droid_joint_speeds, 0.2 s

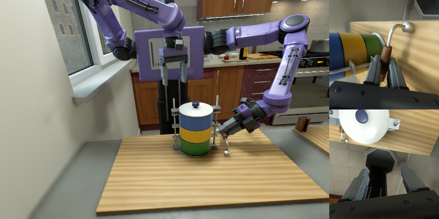R joints 143 11 63 114 116 75 33, 340 23 262, 1 1 -100, 42 -91 0, 68. L joints 118 67 25 110 -5 -48 -8, 407 209 66, -3 -79 -61, 2 61 -79, 18. Torso joints 780. Base. Camera 949 37 422, -90 -9 -42, -7 100 -6

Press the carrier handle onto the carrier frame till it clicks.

[0.30, 0.62, -0.04, 0.79, -0.05, -0.02, 0.14, 0.00, -0.01, -0.01, 0.01, -0.01, 0.01, 0.00, 0.00, 1.00, 0.000, 0.000, 0.000, 0.00]
